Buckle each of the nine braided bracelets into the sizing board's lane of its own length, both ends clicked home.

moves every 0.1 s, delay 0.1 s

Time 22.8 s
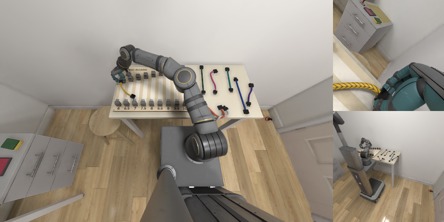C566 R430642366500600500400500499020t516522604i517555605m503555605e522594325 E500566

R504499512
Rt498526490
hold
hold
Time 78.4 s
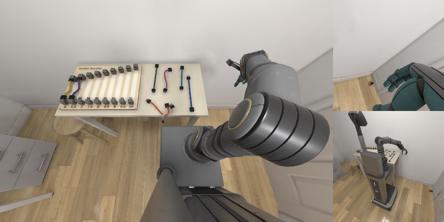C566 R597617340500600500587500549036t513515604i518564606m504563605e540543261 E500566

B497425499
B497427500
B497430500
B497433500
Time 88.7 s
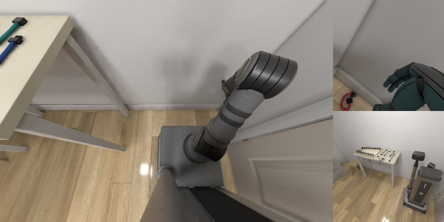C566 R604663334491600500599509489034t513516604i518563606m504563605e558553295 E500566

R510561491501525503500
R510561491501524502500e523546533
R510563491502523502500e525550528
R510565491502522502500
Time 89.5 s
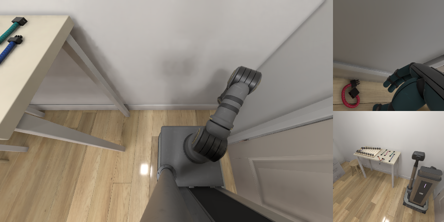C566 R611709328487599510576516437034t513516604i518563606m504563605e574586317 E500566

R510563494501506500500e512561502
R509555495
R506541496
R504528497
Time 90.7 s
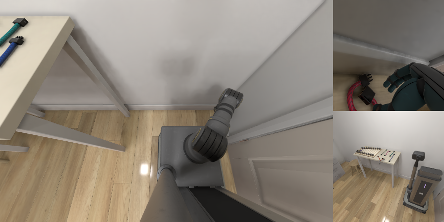C566 R617742326488599512570517431034t513516604i518563606m504563605e580618317 E500566

R504531505
R503523503
R501513501
hold
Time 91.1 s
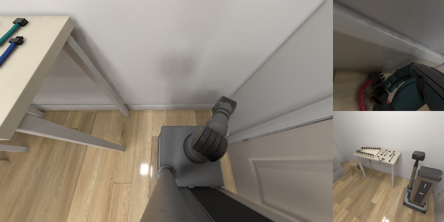C566 R618751327489599510570515430034t513516604i518563606m504563605e578631313 E500566

hold
Rt500502500i500497500m500497500
Rt500504500i500495500m500495500
Rm500495500
Rt500504500i500494500m500495500
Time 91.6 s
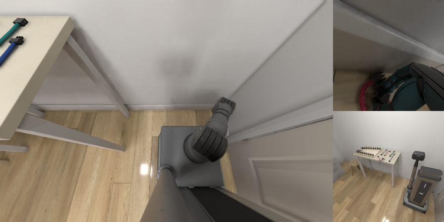C566 R618752328490599510570514430032t513517604i518562605m504561605e578632313 E500566

Rt500504500i500493500m500495500
Rt499504500m500495500
Rt499499500i500492499m499500500
Ri500491499m500501499
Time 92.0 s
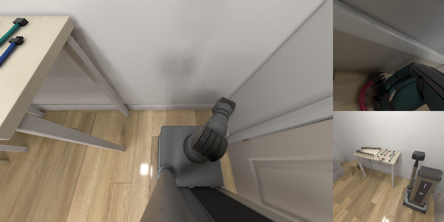C566 R619752327490599510570514430024t513520605i518559606m504556606e578632313 E500566

Rt500501499i500495499m500498499
Rt501511498i500495498m500496499
Rt502518496i500491497m500493499
Rt502522494i499488496m500493498
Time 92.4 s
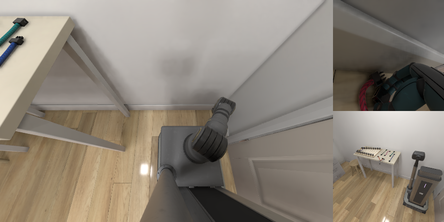C566 R618752328490599510570514430023t513519604i518555606m503555605e578632313 E500566

Ri499487496
Rm500493497
hold
hold
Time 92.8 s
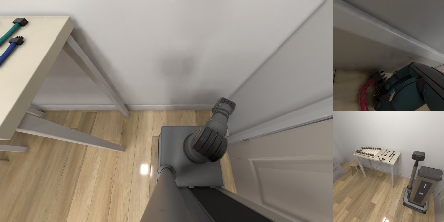C566 R618752328490599510570515430020t513521604i517555605m503554605e578632313 E500566

R499494500
R497486501
R496470502499499499500e503466512
R494456502499498499500e500451516
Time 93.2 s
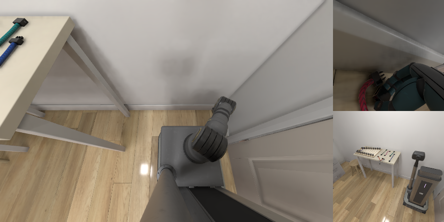C566 R618751328489599510570515431020t513521604i517555605m503554605e578630314 E500566

R493443503497496497500e494440517
R493436503496493496500
R492432504495492495500
R493431504495491495500
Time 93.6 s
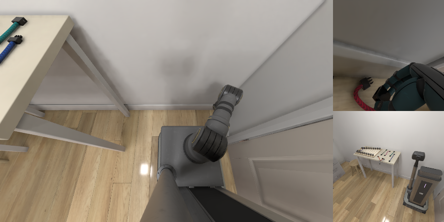C566 R616733329492599508574511433020t513521604i517555605m503554605e577611319 E500566

R493431504496490496500
R495431504496489496500
R495431504497489497500e482441487
R496431505498488497500e484442480
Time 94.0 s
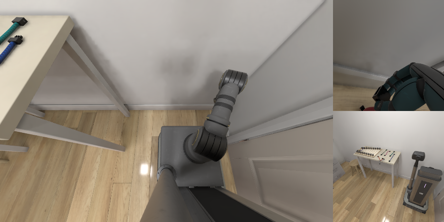C566 R614712330496600503580505441020t513521604i517555605m503554605e568590321 E500566

R497432505498488498500
R498432506499486499500
R499432505499486500500
R499431505500486500500
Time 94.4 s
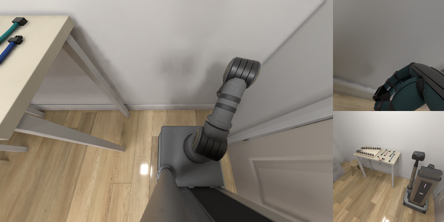C566 R613686331500600500589500455020t513521604i517555605m503554605e563570313 E500566

R499432505500486500500t501520494m501492497
R499431506500486500500
R499432507499486500500
R500431506499486500500
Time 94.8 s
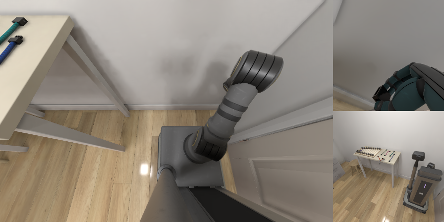C566 R612663333500600501596500470020t513521604i517554605m503554605e557555298 E500566

R500432506499486500500
R500431506500486500500
R499432506500486500500
R499431506500486500500
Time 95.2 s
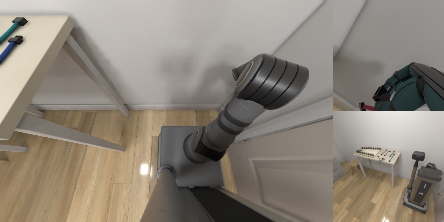C566 R612639335500600500599500487020t513521604i517554605m503554605e551546283 E500566

R499432506500485500500
R499432506500485500500
R500438506499487500500
R500446505499489501500
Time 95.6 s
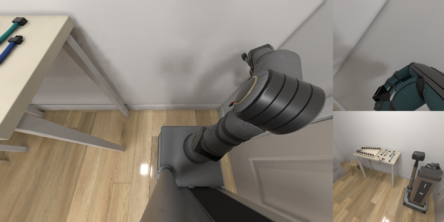C566 R612616337500600501600500504020t513521604i517554605m503554605e546543271 E500566

R500461504499492500500
R500474502500494500500
R500486501
R500494501
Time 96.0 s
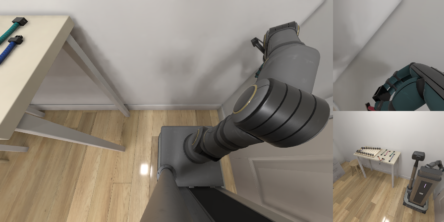C566 R612600338500600500599500515020t513521604i517554605m503554605e544543267 E500566

hold
hold
hold
hold
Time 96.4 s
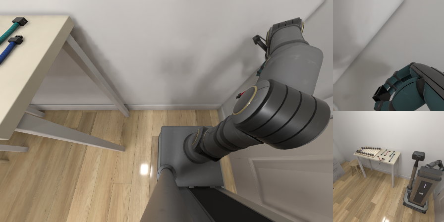C566 R612599339500600500599500516020t513521604i517554605m503554605e544543266 E500566

hold
hold
hold
hold
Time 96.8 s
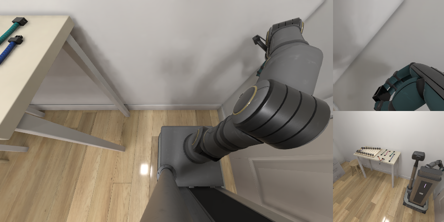C566 R612599339500600500599500516020t513521604i517554605m503554605e544543266 E500566

hold
hold
hold
Ri500489497m500491496
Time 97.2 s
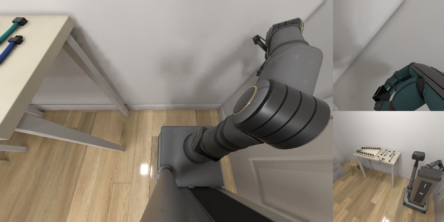C566 R612599339500600500599500516020t513521604i517554605m503554605e544543266 E500566

hold
hold
hold
hold
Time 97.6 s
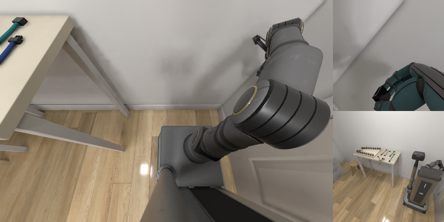C566 R612599339500600500599500516020t513521604i518555606m503554605e544543266 E500566

hold
hold
R500499500
R500496500e499497501
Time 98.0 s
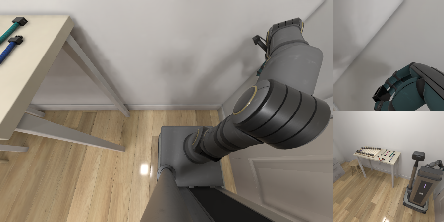C566 R612599339500600500599500516020t513521604i518555606m503554605e544543266 E500566

R500492500e499493501
R500488501e500488501
R500485501e500484500
R500481501e501480500
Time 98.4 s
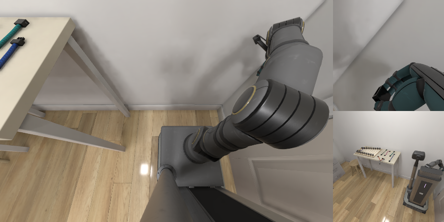C566 R612598339500600500599500516020t513521604i518555606m503554605e544543266 E500566

R501477500e500477500
R501473500e500475500
R500469500e500474500
R500468500e500474500
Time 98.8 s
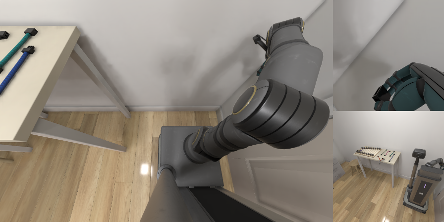C566 R612598339500600500599500516020t513521604i518555606m503554605e544542266 E500566

R500471500e500474500
R500474500e500474500
R500474501e500474500
R500473501e500474500
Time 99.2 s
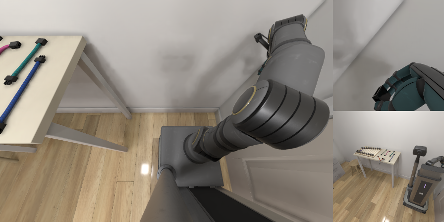C566 R612597339500600500599500516020t513521604i518555606m503554605e544543266 E500566

R500475501e500474500
R500475500e500474500
R500476500e500474500
R501473500e500474500
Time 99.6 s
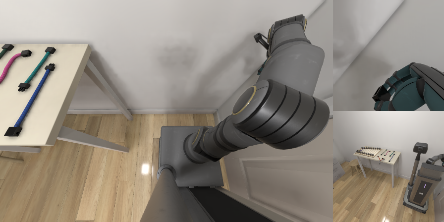C566 R612597339500600500599500516020t513521604i518555606m503554605e544543266 E500566

R500474501e500474500
R500473501e500474500
R500474501e500474500
R501474500e500474500
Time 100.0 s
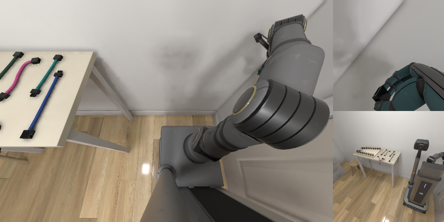C566 R612597339500600500599500516020t513521604i518555606m503554605e544543266 E500566

R501475500e500474500
R500475500e500474500
R500475500e500474500
R500473501e500474500
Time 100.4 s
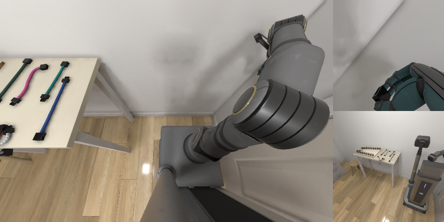C566 R612597339500600500599500516020t513521604i518555606m503554605e544543266 E500566

R500473501e500474500
R500473501e500474500
R500474500e500474500
R500475500e500474500
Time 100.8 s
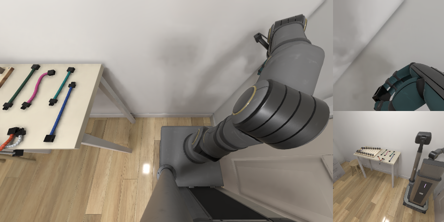C566 R612597339500600500599500516020t513521604i518555606m503554605e544543266 E500566

R500474500e500474500
R500474501e500474500
R501474501e500474500
R501474501e500474500
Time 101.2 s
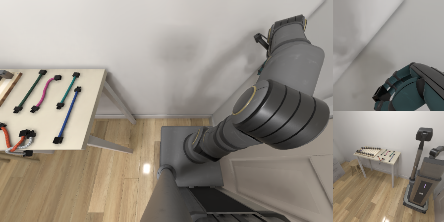C566 R612597339500600500599500516020t513521604i518555606m503554605e544543266 E500566

R501474500e500474500
R500473500e500474500
R500474500e500474500
R500474501e500474500
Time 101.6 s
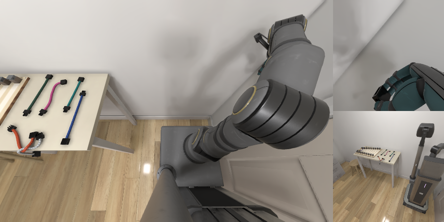C566 R612597339500600500599500516020t513521604i518555606m503554605e544543266 E500566

R500475501e500474500
R500475501e500474500
R500475500e500474500
R500474500e500474500
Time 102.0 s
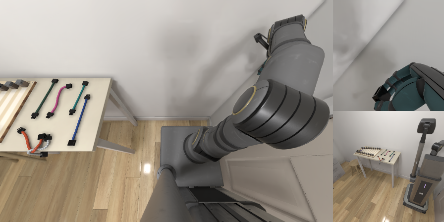C566 R612597339500600500599500516020t513521604i518555606m503554605e544543266 E500566

R501473500e500474500
R501473501e500474500
R501474501e500474500
R500477501e500474500
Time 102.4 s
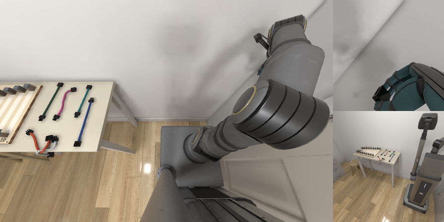C566 R612597339500600500599500516020t513521604i518555606m503554605e544543266 E500566

R500480500e500474500
R500484500e500478500
R500488500e500485500
R500493501e500492500
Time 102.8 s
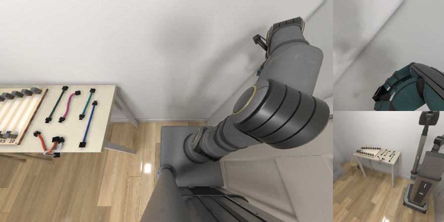C566 R612598339500600500599500516020t513521604i518555606m503554605e544543266 E500566

R500496501
hold
hold
hold
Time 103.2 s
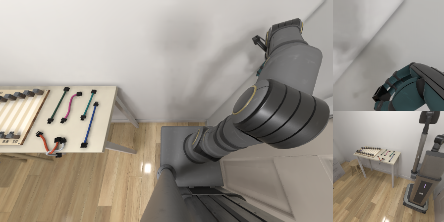C566 R612599339500600500599500516020t513521604i518555606m503554605e544543266 E500566

hold
Rm501490496 B499501500
B495506500
B488514500
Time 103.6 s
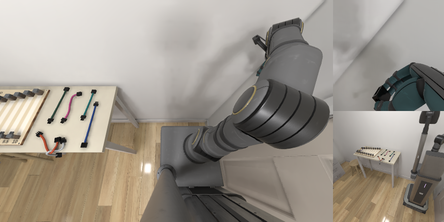C566 R612599339500600500599500516020t513521604i518555606m503554605e544543266 E500566

B481522500
B474530500
B468537500
B463544500
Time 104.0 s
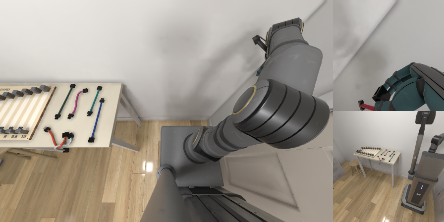C566 R611599339500600500599500516020t513521605i518554606m504554605e545543268 E500566

B459549500
B456552499
B454554499
B453555500
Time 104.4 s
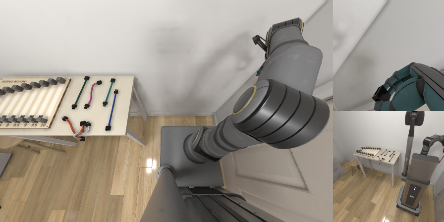C566 R612599339500600500599500516020t513521605i518554606m504554605e546543269 E500566

B453555500
B454553500
B457550500
B461546500
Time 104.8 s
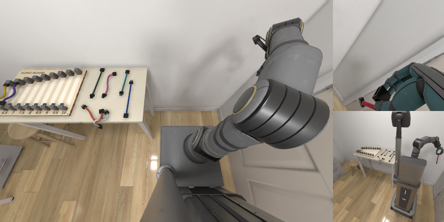C566 R612599339500600500599500516020t513521605i518554606m504554605e544543267 E500566

B466541499
B471534499
B477526500
B484518500
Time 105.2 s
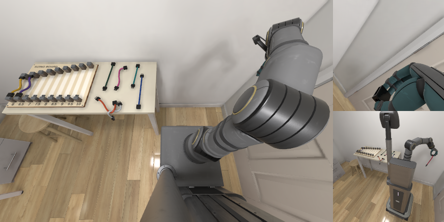C566 R612598339500600500599500516020t513521605i518554606m504554605e546543268 E500566

B492509500
B498505500
B501507500
B502514500
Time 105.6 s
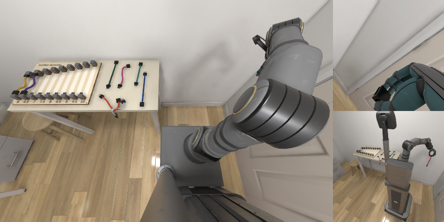C566 R612599339500600500599500516020t513521605i518554606m504554605e544543267 E500566

B502523500
B502531500
B503538500
B504544500
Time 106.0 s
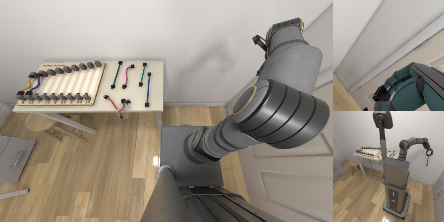C566 R612599339500600500599500516020t513521605i518554606m504554605e545543266 E500566

B505550500
B505556500
B505562500
B505566500
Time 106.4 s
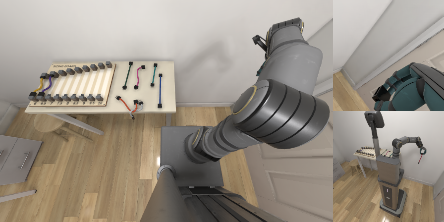C566 R612599339500600500599500516020t513521605i518554606m504554605e547543266 E500566

B505570500
B506573500
B506575500
B507577500
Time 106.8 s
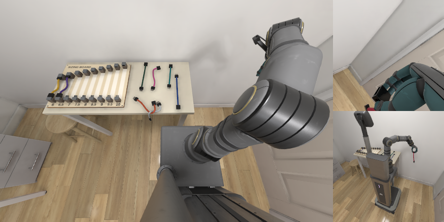C566 R612599339500600500599500516020t513521605i518554606m504554605e547543266 E500566

B506577500
B506577500
B506576500
B507575500
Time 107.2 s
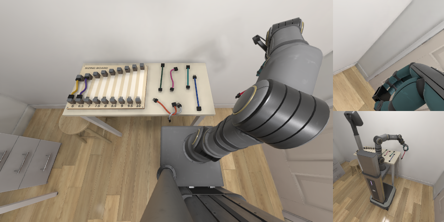C566 R612599339500600500599500516020t513521605i518554606m504554605e548543266 E500566

B507572500
B506569499
B505565499
Rt502520494i499489497m501490495 B505560500
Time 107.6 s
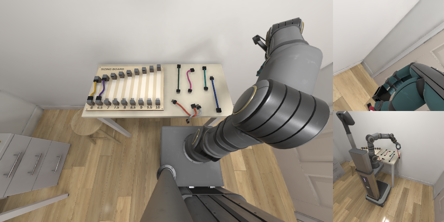C566 R612599339500600500599500516020t513521605i518554606m504554605e547543266 E500566

B504554500
B504548500
B503542500
B503535500
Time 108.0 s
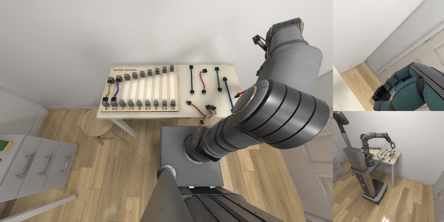C566 R612598339500600500599500516020t514521605i517554606m505553604e544543266 E500566

B502528500
B502520500
B501513500
hold
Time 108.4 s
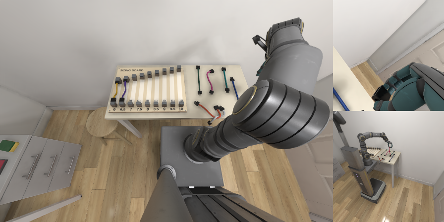C566 R612598339500600500599500516020t514521605i517554606m505553604e545543266 E500566

hold
hold
hold
hold
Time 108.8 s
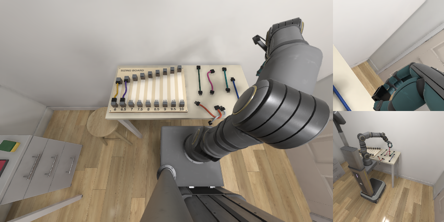C566 R612599339500600500599500516020t514521605i517554606m505553604e544543266 E500566

hold
hold
hold
hold
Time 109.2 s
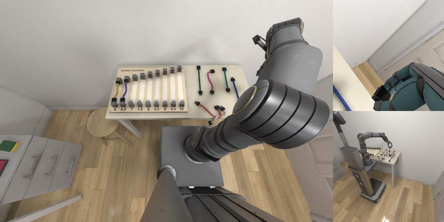C566 R612599339500600500599500516020t514521605i517554606m505553604e544543266 E500566

hold
hold
R500495504500498500500
R498490509500495500500
